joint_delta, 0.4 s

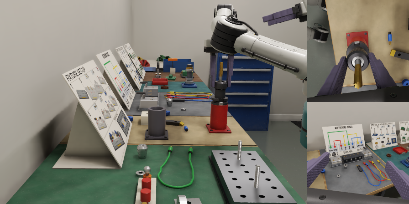R joints 87 110 -12 137 -75 78 46, 320 -356 422, 96 0 -29, -3 -100 -8, 128. L joints 108 9 -81 82 -73 104 -165, 429 -5 182, 0 0 -100, 88 48 0, 49. Torso joints 291. Base. Camera 129 1167 380, 43 -87 -22, -89 -45 1

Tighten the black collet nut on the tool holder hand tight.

L503501496500504497560514 B500500500
